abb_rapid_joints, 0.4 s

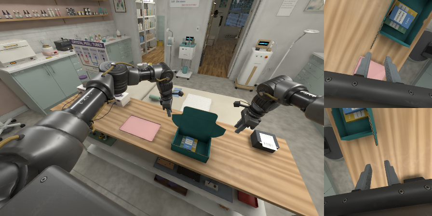R joints 96 11 -115 47 -70 29 39, 678 -190 229, -1 18 -98, 100 0 -1, 30. L joints 94 21 -105 63 -70 16 58, 657 206 220, 5 -18 -98, -97 -23 0, 32. Torso joints 884. Base. Camera 129 35 739, 70 30 -65, 40 -92 0
T_ROB_R: MoveAbsJ [96.1,11.5,-114.7,46.9,-70.1,28.6,39.1], vmax, fine, tool0;
T_ROB_R: g_MoveTo 30.0;
T_ROB_L: MoveAbsJ [94.2,20.7,-105.5,62.5,-70.0,15.6,57.6], vmax, fine, tool0;
T_ROB_L: g_MoveTo 32.1;
Set_torso [884.0];
Set_base [0.0,0.0,0.0];

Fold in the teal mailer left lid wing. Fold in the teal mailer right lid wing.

T_ROB_R: MoveAbsJ [95.3,7.4,-114.6,43.9,-69.8,28.2,40.9], vmax, fine, tool0;
T_ROB_L: MoveAbsJ [95.3,12.2,-115.3,43.6,-70.5,29.5,35.2], vmax, fine, tool0;
T_ROB_L: g_MoveTo 29.1;
